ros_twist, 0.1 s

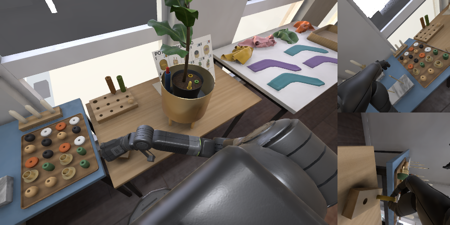R 417 15 78, 75 15 -65, -20 98 0, 0, tips 16 36 124, 16 56 125, 6 44 66, -10 40 58, -21 40 53. L 371 403 339, 0 0 -100, -97 26 0, 96, tips 14 31 112, 21 -124 112, 4 -125 113, -13 -125 110, -29 -121 89. Base. Head -36 52. Camera 63 -42 678, 48 -37 -80, -59 -81 2

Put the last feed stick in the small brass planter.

right_twist: {linear: {x: 0.000, y: 0.000, z: 0.000}, angular: {x: 0.00, y: 0.00, z: 0.00}}
right_gripper: {position: 0.000}
right_thumb: {thumb_x: 0.000, thumb_y: 0.000, thumb_z: 0.000}
right_index: {index_x: -0.001, index_y: 0.016, index_z: 0.008}
right_middle: {middle_x: 0.000, middle_y: 0.000, middle_z: -0.009}
right_ring: {ring_x: 0.000, ring_y: 0.000, ring_z: 0.000}
right_little: {little_x: 0.000, little_y: 0.000, little_z: 0.000}
left_twist: {linear: {x: 0.000, y: 0.000, z: 0.000}, angular: {x: 0.00, y: 0.00, z: 0.00}}
left_gripper: {position: 0.096}
left_thumb: {thumb_x: 0.000, thumb_y: 0.000, thumb_z: 0.000}
left_index: {index_x: 0.000, index_y: 0.000, index_z: 0.000}
left_middle: {middle_x: 0.000, middle_y: 0.000, middle_z: 0.000}
left_ring: {ring_x: 0.000, ring_y: 0.000, ring_z: 0.000}
left_little: {little_x: 0.000, little_y: 0.000, little_z: 0.000}
cmd_vel: {linear: {x: 0.000, y: 0.000}, angular: {z: 0.00}}
head: {pan: 0.00, tilt: 0.00}
